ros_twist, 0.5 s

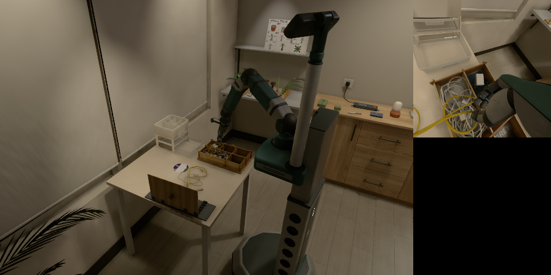R 563 -165 133, -14 48 -87, 46 -74 -48, 12, tips 15 31 124, 24 56 126, 6 59 125. Base. Camera -329 1239 1151, 50 -70 -51, -82 -58 0

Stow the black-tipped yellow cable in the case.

twist: {linear: {x: -0.001, y: 0.002, z: 0.001}, angular: {x: 0.00, y: 0.00, z: 0.02}}
gripper: {position: 0.000}
thumb: {thumb_x: -0.001, thumb_y: 0.014, thumb_z: 0.000}
index: {index_x: -0.001, index_y: -0.013, index_z: -0.002}
middle: {middle_x: 0.000, middle_y: -0.016, middle_z: 0.000}
cmd_vel: {linear: {x: 0.000, y: 0.000}, angular: {z: 0.000}}
